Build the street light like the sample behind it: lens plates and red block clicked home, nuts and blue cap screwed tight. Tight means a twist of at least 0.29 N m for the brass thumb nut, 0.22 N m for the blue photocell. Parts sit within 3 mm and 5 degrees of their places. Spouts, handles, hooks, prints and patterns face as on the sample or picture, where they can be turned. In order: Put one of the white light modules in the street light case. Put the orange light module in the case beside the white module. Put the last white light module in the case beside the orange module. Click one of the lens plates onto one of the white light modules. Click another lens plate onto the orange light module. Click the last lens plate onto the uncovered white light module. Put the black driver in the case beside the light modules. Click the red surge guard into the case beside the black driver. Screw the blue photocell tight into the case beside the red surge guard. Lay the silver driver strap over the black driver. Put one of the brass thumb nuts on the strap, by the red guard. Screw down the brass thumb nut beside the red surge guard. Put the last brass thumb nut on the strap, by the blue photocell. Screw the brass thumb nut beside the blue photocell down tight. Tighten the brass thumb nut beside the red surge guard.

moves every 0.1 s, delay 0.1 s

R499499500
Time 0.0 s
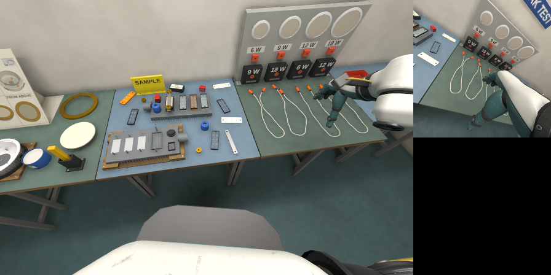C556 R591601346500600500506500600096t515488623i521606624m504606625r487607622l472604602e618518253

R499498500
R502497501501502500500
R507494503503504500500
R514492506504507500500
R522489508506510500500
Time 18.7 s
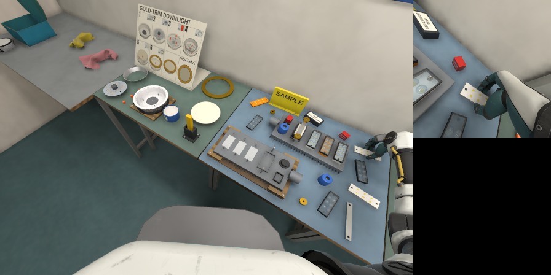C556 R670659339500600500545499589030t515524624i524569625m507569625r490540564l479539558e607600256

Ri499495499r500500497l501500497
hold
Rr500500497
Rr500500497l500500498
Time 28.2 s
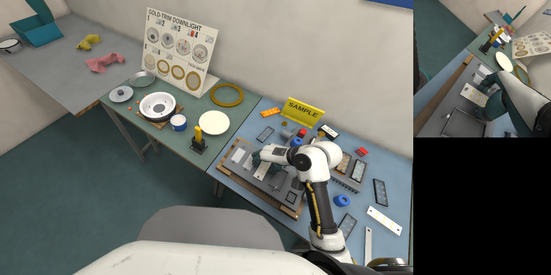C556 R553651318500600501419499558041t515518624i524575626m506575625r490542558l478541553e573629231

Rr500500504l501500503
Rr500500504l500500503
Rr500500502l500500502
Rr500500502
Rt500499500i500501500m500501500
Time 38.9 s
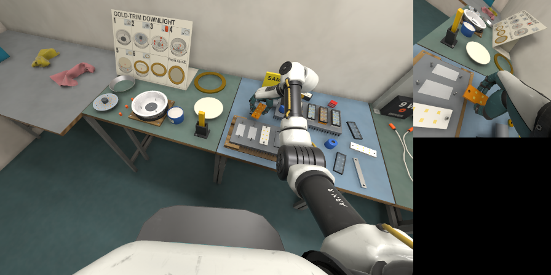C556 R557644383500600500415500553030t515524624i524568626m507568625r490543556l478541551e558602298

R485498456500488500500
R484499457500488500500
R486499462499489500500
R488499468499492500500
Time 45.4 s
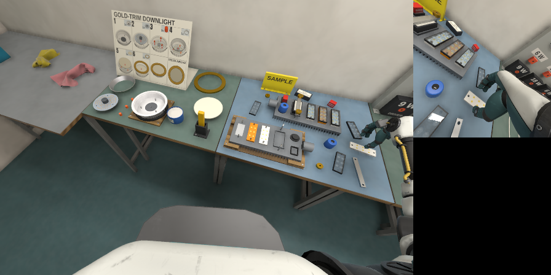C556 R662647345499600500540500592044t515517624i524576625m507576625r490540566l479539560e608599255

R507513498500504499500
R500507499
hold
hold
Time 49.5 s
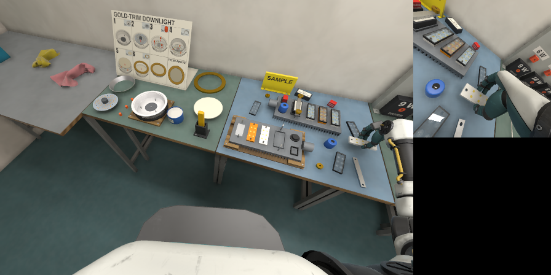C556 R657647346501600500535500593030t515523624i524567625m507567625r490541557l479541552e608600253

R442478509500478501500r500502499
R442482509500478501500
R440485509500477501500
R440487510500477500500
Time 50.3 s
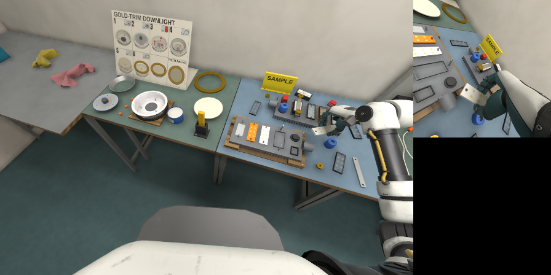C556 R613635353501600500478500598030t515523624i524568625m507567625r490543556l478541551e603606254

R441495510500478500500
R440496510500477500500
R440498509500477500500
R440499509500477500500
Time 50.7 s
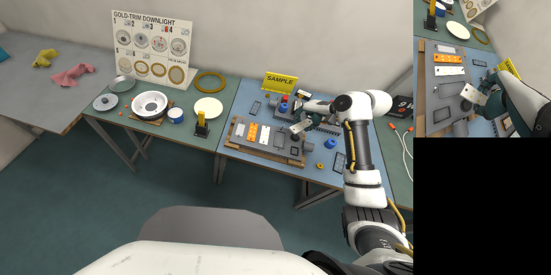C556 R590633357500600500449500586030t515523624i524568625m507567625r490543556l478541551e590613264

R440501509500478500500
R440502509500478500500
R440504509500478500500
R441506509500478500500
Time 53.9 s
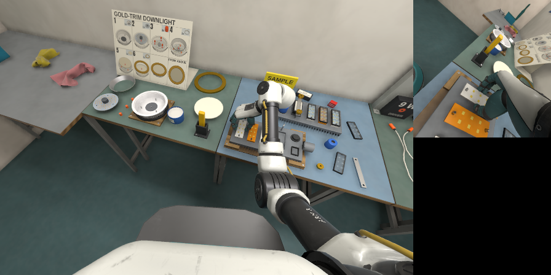C556 R536651365501600499405501531030t515523624i524568625m507567625r490543556l478541551e545617286

Rt500505499i500498499m499498499
Rt499500500i500499500m500499500
Rt500498500i500502500m500502500
Rt500496500i500504500m501504500
Rt500495500i500508500m500508500r500499502l500499501
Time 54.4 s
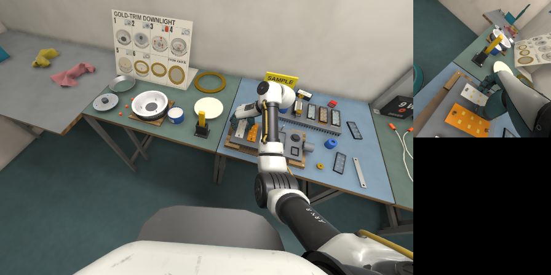C556 R536651365501600499405501531032t515521624i524568626m506568625r490543556l478541551e545617286

Rt500496500m500506500r500500504l501497503
Rt500499500i500504500r500499504l500498505
Rr500498506l500499503
Rr500498505l500500502
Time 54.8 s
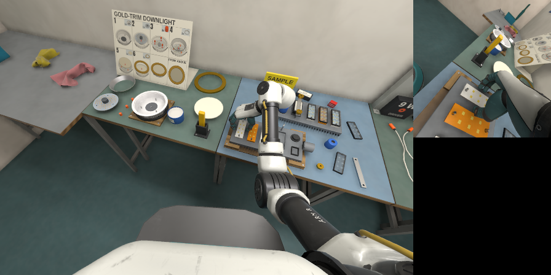C556 R536651365501600499405501531043t515517624i524576626m507575625r490542559l479539554e545617286

Rr500499504l501500502
hold
Rr500500502
Rl500500502
R500497499m500501500
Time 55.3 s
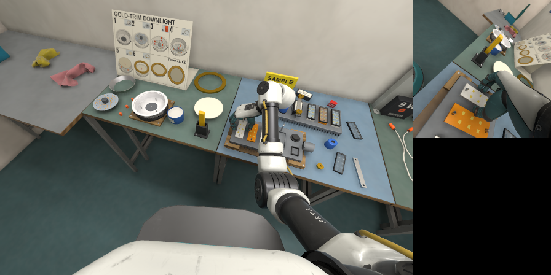C556 R536651365501600499405501531043t515518624i524576625m507575625r490540565l479539557e545617286

R506488496l500500502
R516478493500501500500
R533473487500502500500
R546476482500504500500
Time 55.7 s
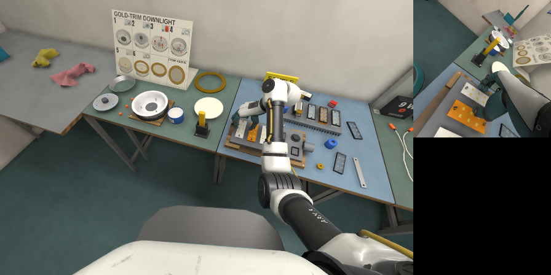C556 R540646364501600499405501531043t515518624i524576625m507576625r490540566l479539559e547617285

R555482478500504500500
R557486477500504501500
R557490477500504501500
R556492478500504500500
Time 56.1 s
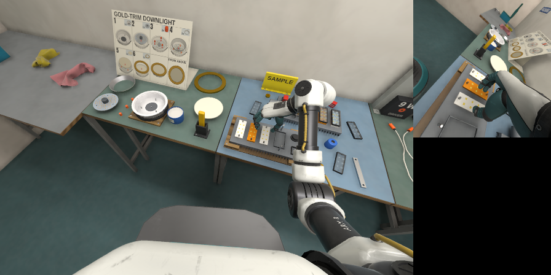C556 R561640356500600500407500536043t515518624i524576625m507576625r490540566l479539559e566618279

R557495477500504500500
R557496477500504500500
R557498477500504500500
R557499478500504500500
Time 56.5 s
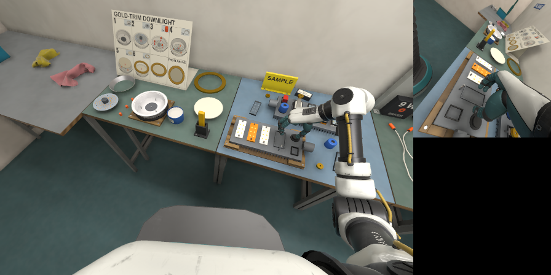C556 R584638347500600500409500541043t515518624i524576625m507576625r490540566l479539559e588613268

R558502478500504500500
R557504477500504500500
R557506477500504500500
R555507478500504500500
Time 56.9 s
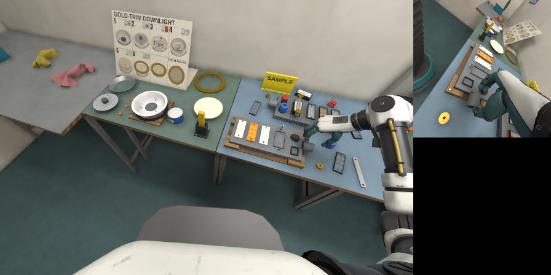C556 R607640339500600500411500546043t515518624i524576625m507576625r490540566l479539559e605602257

R555512478500504500500
R553515479500504500500
R544520482500503500500
R531521487500502499500
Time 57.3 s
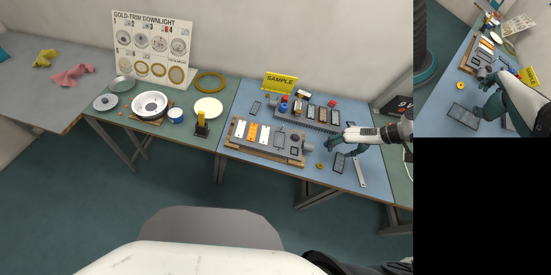C556 R628645331499600500414499551043t515518624i524576625m507576625r490540566l479539559e612594252

R517518492500501499500
R507513496
R501506498
hold
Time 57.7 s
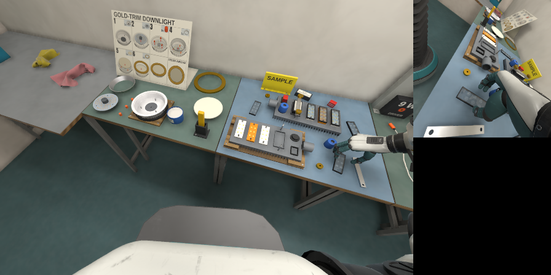C556 R635653328499600500415499552043t515518624i524576625m507576625r490540566l479539559e611594255

R499498499
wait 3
R498500499
R499502499
R499507499500501499500
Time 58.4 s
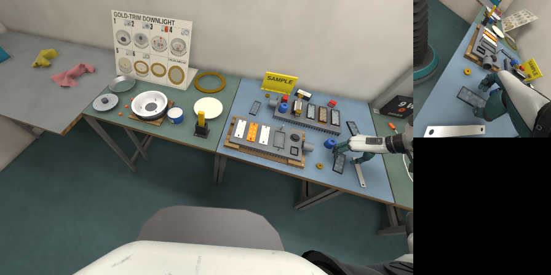C556 R635653328500600500415500552043t515518624i524576625m507576625r490540566l479539559e611595255

R499509499
R498511499
R498511499
R498508499
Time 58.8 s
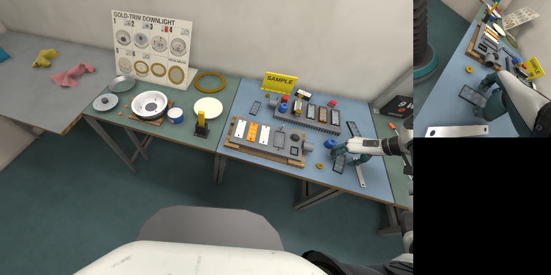C556 R635657328500600500415500553043t515518624i524576625m507576625r490540566l479539559e610596256

R499504500
hold
hold
Ri499500500
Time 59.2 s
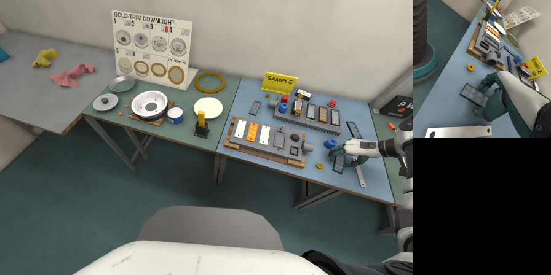C556 R635660329500600500415500553043t515518624i524576625m507576625r490540566l479539559e609597258

R498500499500500500500
hold
Rt500505500i500495500m500495500
R499499499
hold
Rt500504500i500495500m500495500
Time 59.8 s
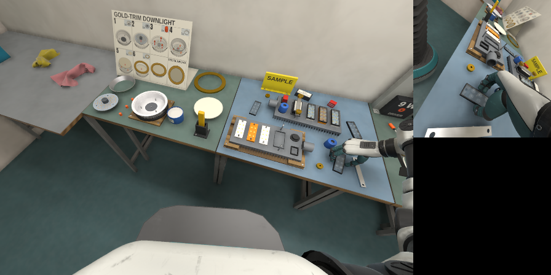C556 R635659329500600500415500553037t515521624i524573625m507572625r490540566l479539559e609597258

Rt500504500i500495500m500495500
Rt500504500i500495500
Rt499500500i500494500m500501500
Rt500503499i499498499m500499499
Rt500507499i499497499m499496499r500500499l500500499
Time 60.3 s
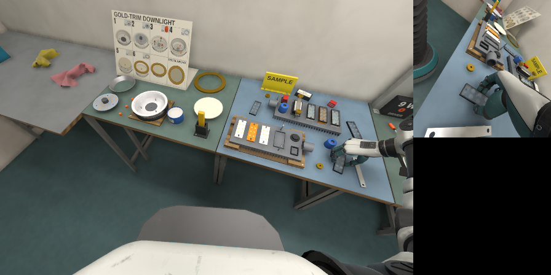C556 R635659329500600500415500553032t515522625i524568626m507569625r490540566l479539559e609597258

Rt501512498i499495499m499494499r500500497l501500497
hold
Rt501511498r500500497
Ri499494499r500500497l501500497
Rm500495498
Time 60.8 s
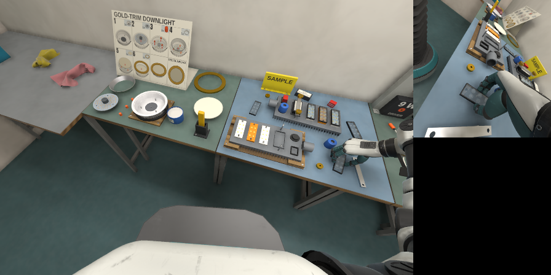C556 R635659329500600500415500553029t515523624i524568626m506568625r490540563l479539556e609597258

Rr500500497
R498498499r500500497l500500498
R496488500
R493474501
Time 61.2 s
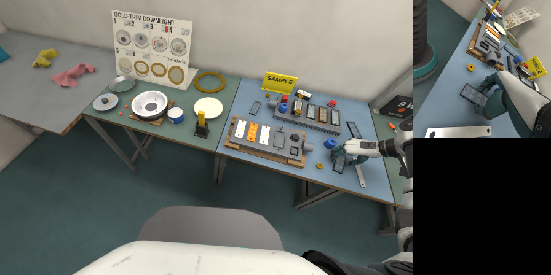C556 R635659328500600500415500553029t515523625i523568626m506567625r491540559l479539553e609597258

R483461505501498500500t500511498r499501498l500501499
R472456508500497500500
R461459513500496500500
R455464517500496500500r500501499l500501499
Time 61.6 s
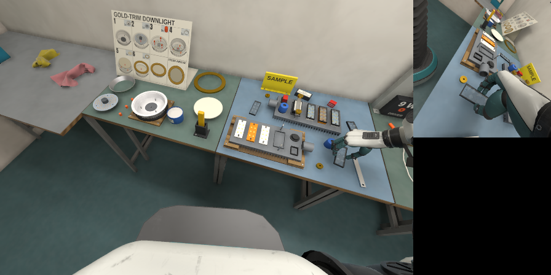C556 R628646331500600500414500551029t515523625i523567626m506567625r490541557l479540552e612594252

R450473519500496500500
R448479520500496500500
R446485520500496501500r500501499l500501499
R446488520500495501500
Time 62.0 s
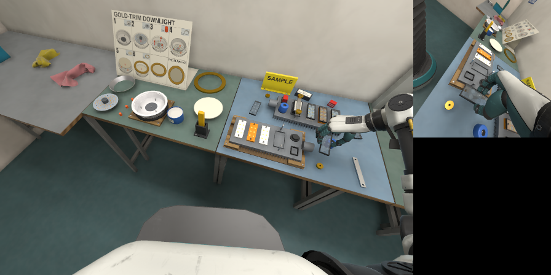C556 R609636339501600500411501546029t515523625i523567626m506567625r490541557l478541551e610597254

R445492520500495500500
R445495521500495500500
R445500520500496500500
R445503521500495500500
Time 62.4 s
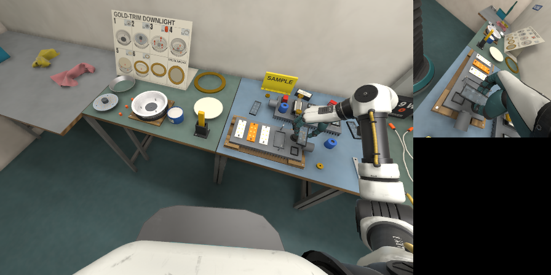C556 R588634347500600500408500540029t515523625i523567626m506567625r490542556l478542550e597607265

R445508520500495500500
R448513519500495500500
R457518515
R468520511500497500500
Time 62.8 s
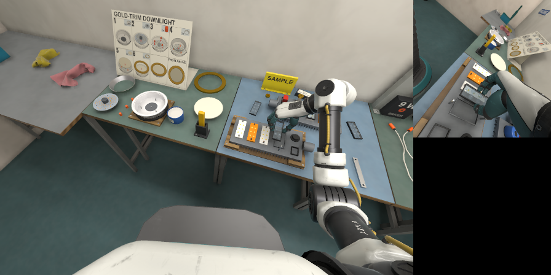C556 R568638354500600500406500534029t515523625i523567626m506567625r490542556l478542550e578615276

R482518506
R492513502501499500500
R498507499
hold
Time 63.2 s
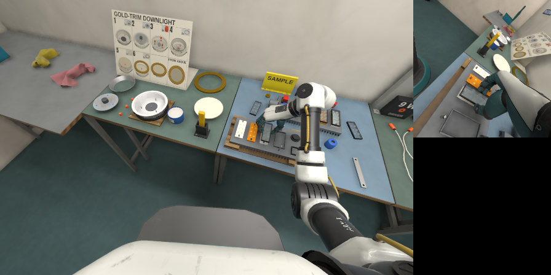C556 R562645357500600500405500532029t515523625i523567626m506567625r490542556l478542550e568618278

hold
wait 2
R498498500499500499500
R497498501499500498500
R497499501498499498500
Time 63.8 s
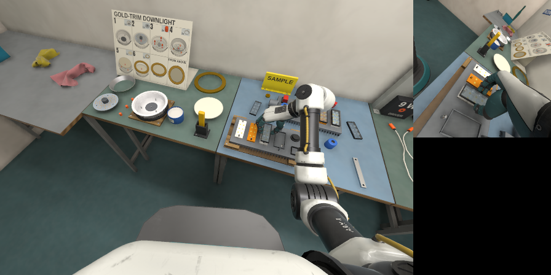C556 R561645357500600500405500532029t515523625i523567626m506567625r490542556l478542550e568618278

R498502500
R499504499
R499505499
R499505499
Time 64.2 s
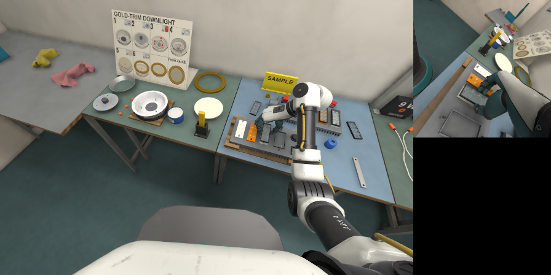C556 R561646357502600498405503531029t515523625i523567626m506567625r490542556l478542550e566617280

R499504499
R499502499
hold
hold
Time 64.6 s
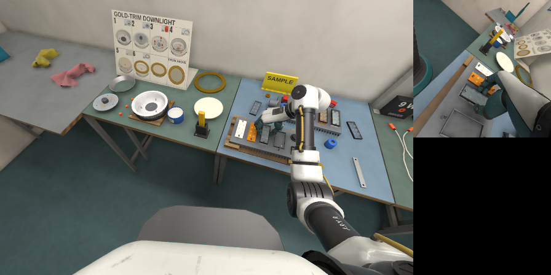C556 R561649357502600498405503531029t515523625i523567626m506567625r490542556l478542550e565618279

Rt501512497i500495498r500501500
R499500499t502523494i499490497m500490497r500501501l501500502
R499503499t503535487i498483494m500485494
R499505499t504538485i498482494m499483493l500500501
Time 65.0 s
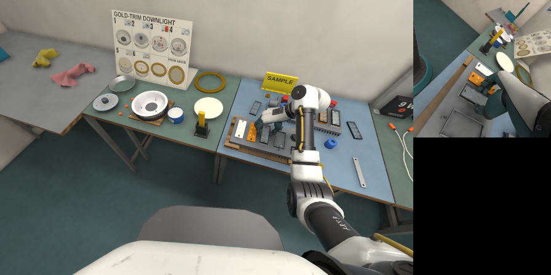C556 R561649357502600498405503531028t515524624i524567625m506567625r490543556l478542551e565618279

R499507499t504538485i498481494m499482493r500500499
R499509499m499482493l500500499
R499512499t503534487i498483495m499484494
R500515499t504535486
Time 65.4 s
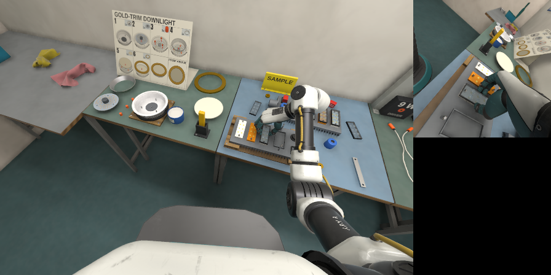C556 R561649358502600499405503531025t515525624i524565625m506566624r490543557l478542552e566618280

R500517499
R500519499t503531489i497486496m500486495
R499521499t503526492i498488496m500489496r499500501l500500501
R499523499t502523494i498490497m500490497
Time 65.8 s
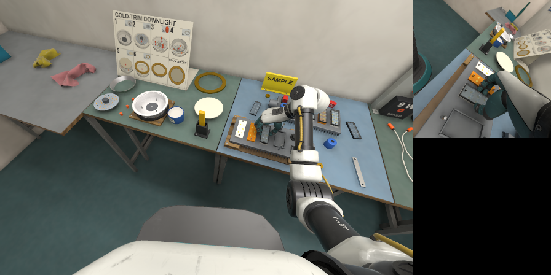C556 R562650359503600499405503531027t515524624i524566625m506566624r490543556l478542551e566618281

R500523499
R500499502500500500500t502527492i498490497r500499501l501499501
Rt502528492i499489497m499490497
Rt503529492i499488497m499488496
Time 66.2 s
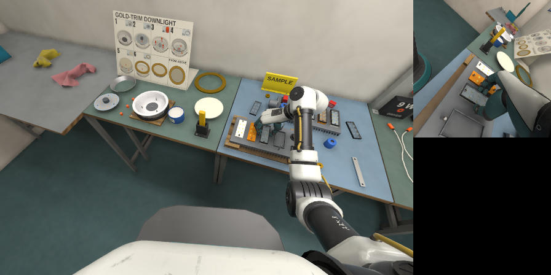C556 R562650359503600500405503531028t515522624i523566625m506566624r490542557l478541552e566618282

Rt501524494m499489496
Rt500518496i498490498m499491497r500500501l500500501
Rt499512498i498493499m500493498
R499503502t499507499i499496499m500496499r500500502l500500502
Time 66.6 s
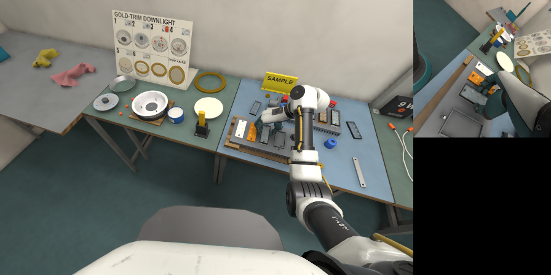C556 R561649358503600500405503531027t516524624i524566626m506566625r490542559l478541553e565618280

R500500502r500499503l501499502
R500499501l501499502
R500499501l501499502
R499499501500500500500r500500501
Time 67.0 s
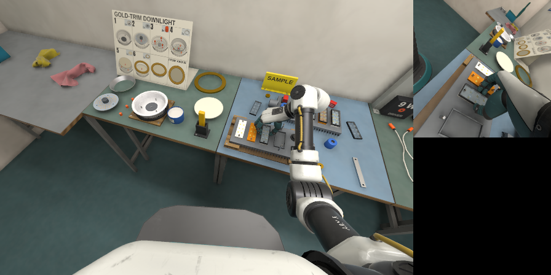C556 R561649358503600499405503531028t516523624i524567625m507567625r490541561l479540555e565618280

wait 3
R500498501
hold
hold
R499499500500500500500
hold
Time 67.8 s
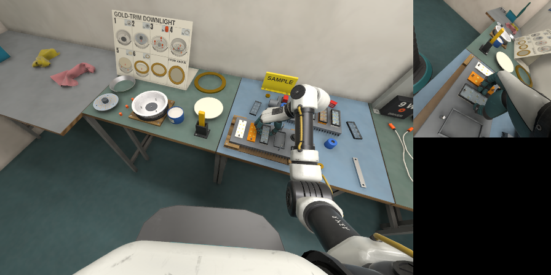C556 R561649358503600499405503531029t516523624i524567625m507567626r490541562l479539556e565618280

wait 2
Rt499505499i499497499m500497499
Rt500501500i500499500m500499500
Rt500498500i500502500m500502500
Rt500496500i500504500m500504500
Rt500493500i500509500m500509500r500500501
Rt499493500i500507500m500508500r500500502l500500502
Rt499497500m500505500
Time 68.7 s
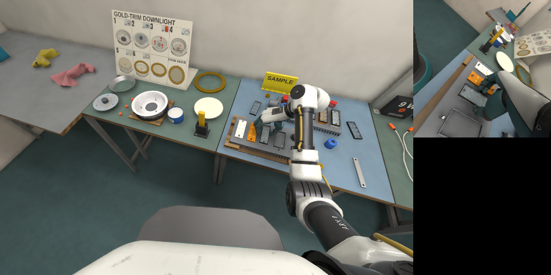C556 R561649358503600499405503531040t516518625i524573626m507573626r490541563l479539557e565617280

Rt500501500r500500502
Rr500500502l500500502
Rt500502500
Rr500499501
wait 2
R498487502500506502500
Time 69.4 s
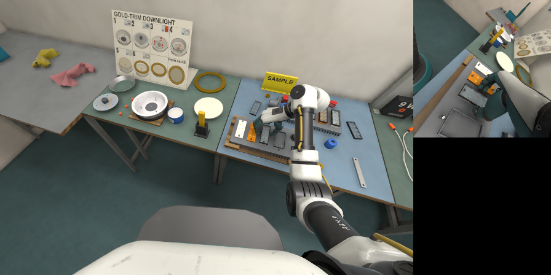C556 R561649358503600499405503531043t515518625i524576626m507576626r490540566l478539560e565618280

R498477505501514504500
R500474508502526507500
R503482507502535509500
R508488504503540510500
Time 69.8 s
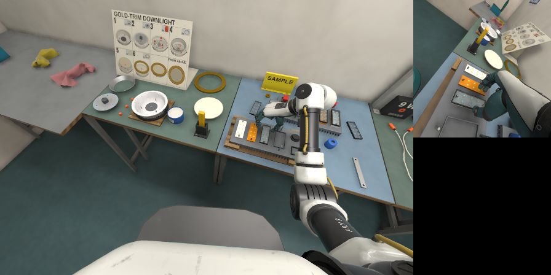C556 R561642360496600500415497552043t515518625i524576626m507576626r490540566l478539560e567618278

R514491500504541510500
R520493495506541510500
R526494491508541509500
R530495486508539507500
